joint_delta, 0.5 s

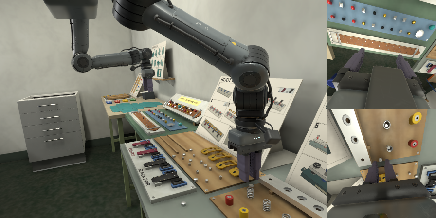R joints 17 41 -20 42 -54 -32 -42, 384 -536 841, 0 0 -100, -100 1 0, 22. L joints -13 -2 9 113 3 -100 -12, 350 303 1002, 0 0 -100, 0 -100 0, 94. Torso joints 674. Base. Camera 28 -943 1130, 31 93 -20, 94 -33 -7

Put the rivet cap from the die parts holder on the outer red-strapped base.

R533473479422538519451500 B500500500
